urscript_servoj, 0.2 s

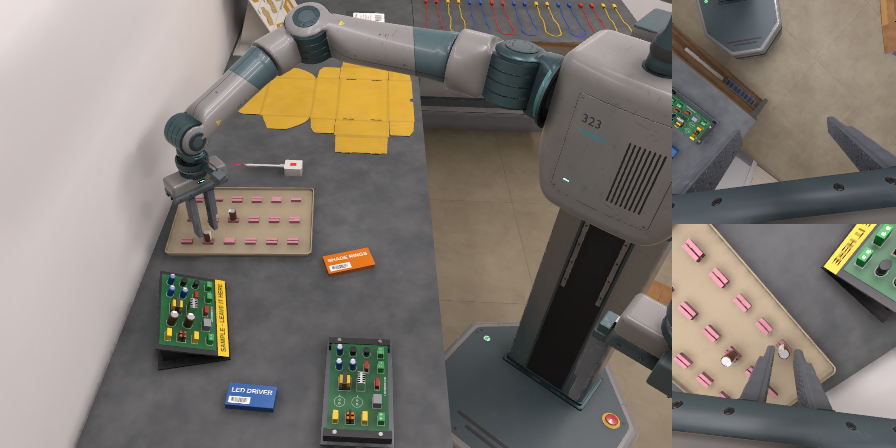R joints 96 75 -119 75 -82 68 -86, 526 -692 53, 0 0 -100, 99 -12 0, 28. L joints 115 43 -96 106 110 -96 63, 559 225 362, 0 0 -100, 0 100 0, 128. Torso joints 702. Base. Camera 1044 204 992, -53 -50 -68, -69 73 1
servoj([1.6706, 1.3073, -2.0712, 1.3023, -1.4349, 1.1885, -1.4923]) # right
rq_move(199) # right
servoj([2.0041, 0.7552, -1.6682, 1.8467, 1.9278, -1.6779, 1.0957]) # left
rq_move(0) # left
set_torso([0.702])
set_base([0.000, 0.000, 0.0000])

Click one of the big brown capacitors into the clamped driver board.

servoj([1.6622, 1.3089, -2.0703, 1.3006, -1.4265, 1.1760, -1.4899]) # right
set_base([0.000, 0.000, 0.0002])
